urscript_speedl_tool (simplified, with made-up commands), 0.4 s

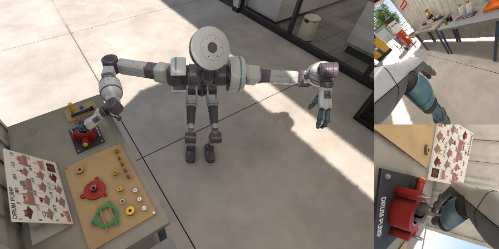R -652 1108 979, -81 46 36, -42 -2 -91, 8, tips 21 44 153, 33 73 155, 8 74 154. L 706 971 909, 0 100 0, -2 0 100, 119, tips 21 14 152, 30 -130 154, 6 -130 154. Base. Camera 1230, 0 75 66, 100 0 0

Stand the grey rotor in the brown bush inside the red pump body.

right: speedl(in_tool([0.021, -0.001, 0.011, 0.00, 0.00, 0.00]), a=5)
right: rq_move(255)
right: set_thumb([0.000, 0.000, 0.000])
right: set_index([0.000, 0.000, 0.000])
right: set_middle([0.000, 0.000, 0.000])
left: speedl(in_tool([0.000, 0.000, 0.000, 0.00, 0.00, 0.00]), a=5)
left: rq_move(0)
left: set_thumb([0.000, 0.000, 0.000])
left: set_index([0.000, 0.000, 0.000])
left: set_middle([0.000, 0.000, 0.000])
set_base([0.000, 0.000, 0.000])
